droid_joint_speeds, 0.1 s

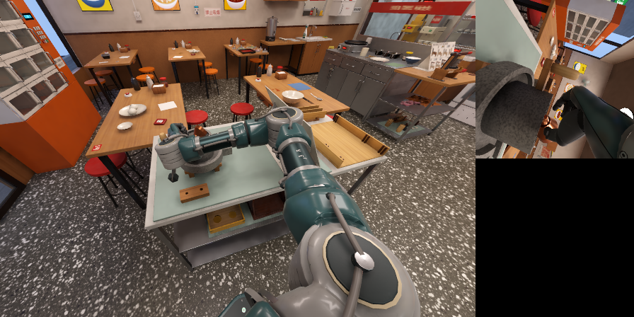R joints 86 47 -98 106 12 -88 24, 640 -273 1004, 30 -87 -38, 95 33 1, 23, tips 15 21 125, 15 73 126, 6 43 74, -10 41 66, -21 39 60. Torso joints 667. Base. Head -42 44. Camera 115 -59 1393, 53 -48 -70, -67 -74 0

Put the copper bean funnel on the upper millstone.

[0.16, 0.35, 0.48, -0.13, 0.99, 0.51, -0.24, 0.56, 0.000, -0.055, 0.000, 0.000, 0.056, 0.000, 0.000, 0.000, 0.000, 0.000, 0.000, 0.000, 0.000, 0.000, 0.000, -0.001, 0.000, 0.000, 0.00, 0.00, 0.00]
